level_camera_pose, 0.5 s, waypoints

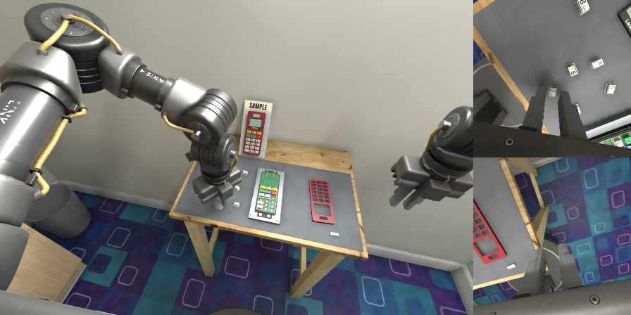R 379 431 259, 0 100 0, 96 0 -29, 18. L -46 516 309, 0 100 0, 81 0 59, 18. Base. Camera 542, 0 73 68, 100 0 0
R595608315500600500596500471018 L488629327500600500581500559018 B500500500

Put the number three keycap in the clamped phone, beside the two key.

L488631327500600500580500560018
